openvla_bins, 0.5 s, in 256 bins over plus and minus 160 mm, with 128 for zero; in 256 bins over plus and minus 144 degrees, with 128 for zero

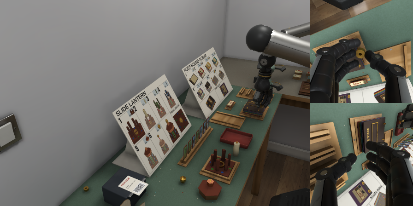R 616 -100 1569, -34 92 -18, -40 -32 -86, 17, tips 0 -18 145, 23 17 146, 0 17 147, -23 17 147. L 537 4 1392, 5 88 47, -83 30 -47, 15, tips 0 15 144, 23 -11 145, 0 -17 147, -23 -11 145. Base. Camera 785, -5 -88 -47

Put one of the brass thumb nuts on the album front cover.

128 128 128 128 128 128 36 128 128 128 128 128 128 128 128 128 128 128 128 130 128 148 127 82 103 1 128 128 128 128 128 128 128 128 128 128 128 128 128 128 128
